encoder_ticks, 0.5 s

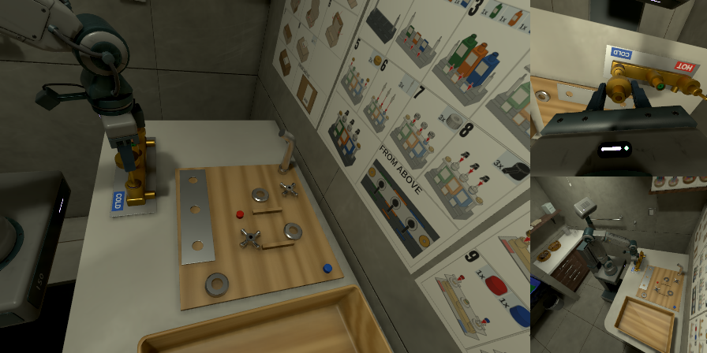R joints -58 -9 -39 130 -7 57 -173, 356 76 1025, 0 -1 -100, -27 96 -1, 44. Torso joints 478. Base. Camera 447 -379 1432, 33 63 -70, 94 -28 19
1390,1943,1600,3532,1964,2694,79,44,478,0,0,2048

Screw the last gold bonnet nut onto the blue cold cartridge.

1266,1957,1474,3560,1958,2642,85,38,478,0,0,2048
